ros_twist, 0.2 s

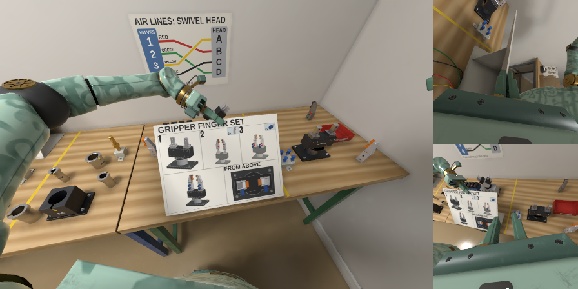R 428 -331 1337, 59 49 -64, 64 -77 0, 26. L 522 56 1141, -19 -85 -50, -72 -23 66, 3. Base. Camera 127 11 1433, 70 10 -71, 14 -99 0

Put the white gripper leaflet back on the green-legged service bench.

right_twist: {linear: {x: 0.000, y: 0.000, z: 0.000}, angular: {x: 0.00, y: 0.00, z: 0.00}}
right_gripper: {position: 0.026}
left_twist: {linear: {x: 0.003, y: 0.002, z: 0.000}, angular: {x: 0.00, y: 0.00, z: 0.00}}
left_gripper: {position: 0.000}
cmd_vel: {linear: {x: 0.000, y: 0.000}, angular: {z: 0.00}}
